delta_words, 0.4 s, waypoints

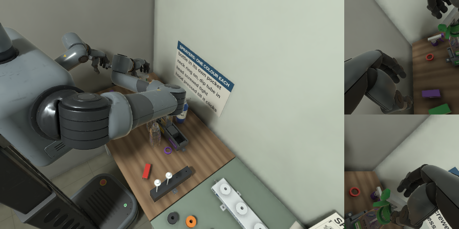R -114 673 839, 23 96 18, 33 -25 91, 42, tips 17 17 124, 26 76 125, 6 76 125, -15 76 121. L -323 666 851, 0 100 1, -49 1 -87, 39, tips 17 -19 123, 26 -75 125, 6 -74 125, -15 -75 121. Base. Camera 907, 7 77 64, 100 -9 0

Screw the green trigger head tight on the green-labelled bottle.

R right 2 up 4 near 6 tipaway 10 cw 5 tipleft 3 open 1t500500500i500500500m500500500r500500500 L right 0 open 1t500500500i500500500m500500500r500500500 B500500500
